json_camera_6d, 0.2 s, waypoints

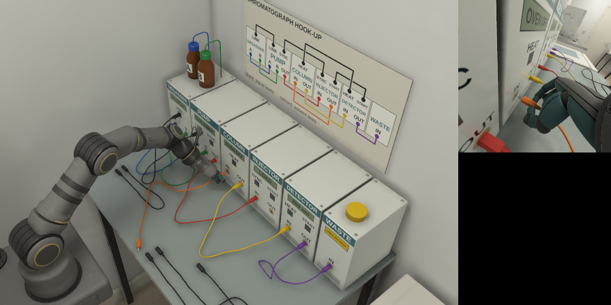R -32 83 1538, 39 44 81, 60 54 -59, 3, tips 15 28 90, 16 48 92, 6 38 53. Base. Camera 1163, -1 -73 -68
{"arm": {"position": [-0.032, 0.083, 1.538], "rotation": [0.697, -0.715, 0.055, 0.601, 0.540, -0.589], "gripper": 0.003, "thumb": [0.015, 0.028, 0.090], "index": [0.016, 0.048, 0.092], "middle": [0.006, 0.038, 0.053]}, "base": [0.000, 0.000, 0.000]}

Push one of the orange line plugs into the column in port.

{"arm": {"position": [-0.032, 0.083, 1.539], "rotation": [0.735, -0.678, 0.021, 0.539, 0.565, -0.624], "gripper": 0.000, "thumb": [0.016, 0.034, 0.088], "index": [0.017, 0.042, 0.088], "middle": [0.006, 0.038, 0.053]}, "base": [0.000, 0.000, 0.000]}
